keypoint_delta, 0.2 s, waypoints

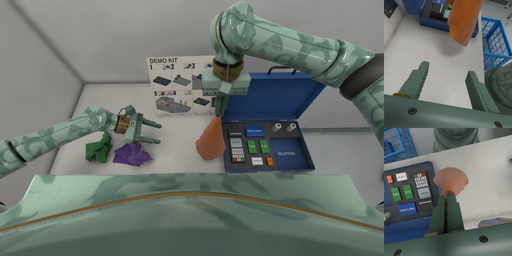R 82 378 248, 1 97 -25, -100 0 -3, 2. L -138 550 254, 82 58 1, 2 0 -100, 58. Base. Head 0 63. Camera 741, 0 89 45, 100 0 0

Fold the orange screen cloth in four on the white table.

R493500498508501503517501498 L500500500 B500500500
